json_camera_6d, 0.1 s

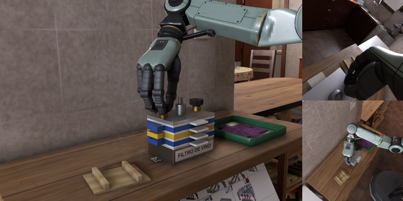R 30 10 731, 3 98 19, -55 17 -82, 31, tips 20 31 149, 31 81 150, 8 80 150, -14 48 80. Camera 286, -3 -98 -19
{"arm": {"position": [0.030, 0.010, 0.731], "rotation": [0.832, 0.083, -0.549, -0.554, 0.169, -0.815], "gripper": 0.031, "thumb": [0.020, 0.031, 0.149], "index": [0.031, 0.081, 0.150], "middle": [0.008, 0.080, 0.150], "ring": [-0.014, 0.048, 0.080]}}

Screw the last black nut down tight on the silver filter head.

{"arm": {"position": [0.031, 0.009, 0.731], "rotation": [0.830, 0.084, -0.552, -0.558, 0.169, -0.813], "gripper": 0.014, "thumb": [0.020, 0.035, 0.149], "index": [0.031, 0.081, 0.149], "middle": [0.008, 0.075, 0.150], "ring": [-0.014, 0.048, 0.080]}}
